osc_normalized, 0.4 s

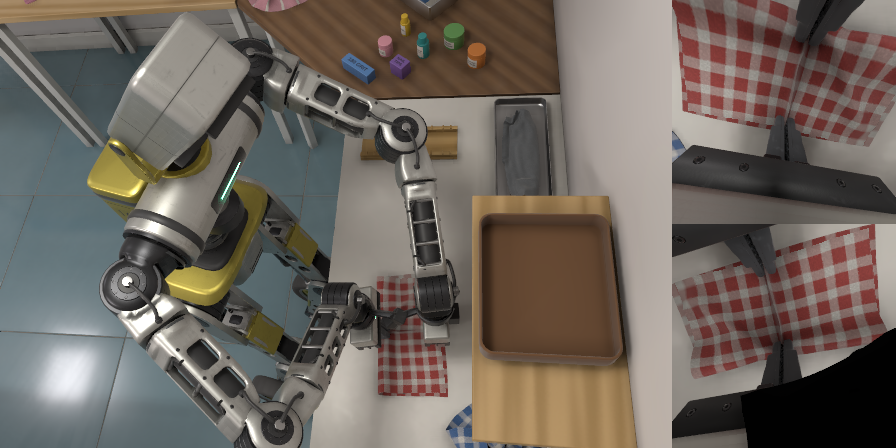R 356 -66 16, 25 9 -97, 34 -94 0, 2. L 457 -29 15, -1 -1 -100, -34 94 0, 2. Base. Camera 592 -376 1222, -30 38 -88, 92 34 -17

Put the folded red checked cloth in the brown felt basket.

[-0.061, -0.028, 0.014, 0.001, 0.011, 0.000, 1.00, -0.061, -0.028, 0.013, -0.011, 0.024, -0.014, 1.00, 0.000, 0.000, 0.000]
